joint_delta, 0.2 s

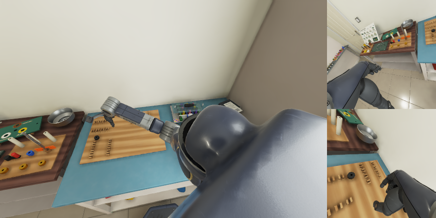R joints 33 47 -52 76 19 -73 29, 629 -230 122, 0 0 -100, 99 -15 0, 25, tips 15 19 124, 15 74 125, 6 43 75, -10 40 66, -21 39 60. L joints 93 76 -44 115 85 -101 13, 354 395 373, 0 0 -100, -100 0 0, 96, tips 15 12 123, 21 -106 124, 4 -106 125, -13 -107 122, -28 -104 102. Torso joints 578. Base. Head -52 44. Camera 84 -64 693, 44 -57 -70, -79 -62 0

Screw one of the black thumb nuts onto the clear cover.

R427542493428519533517501t500499500i500500500m499500500r500500499l500500500 L500499500500500500500500 B500500500
